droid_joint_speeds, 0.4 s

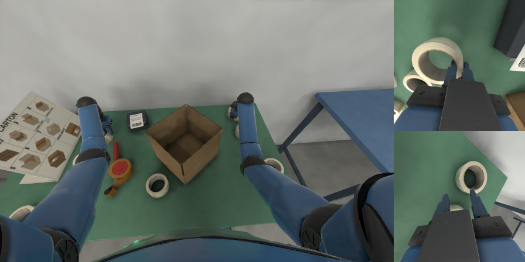R joints 6 34 75 -2 -81 -50, 727 -292 107, 46 -8 -88, 60 -70 38, 50. L joints 23 49 49 -1 -96 -17, 650 467 83, 2 3 -100, 12 -99 -3, 17. Torso joints 630. Base. Camera 105 -5 768, 60 -5 -80, -7 -100 0

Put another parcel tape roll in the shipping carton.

[-0.09, 0.05, -0.20, -0.34, 0.21, -0.73, 0.47, 0.00, 0.00, 0.01, 0.00, 0.00, 0.00, 1.00, 0.000, 0.000, 0.000, 0.000]
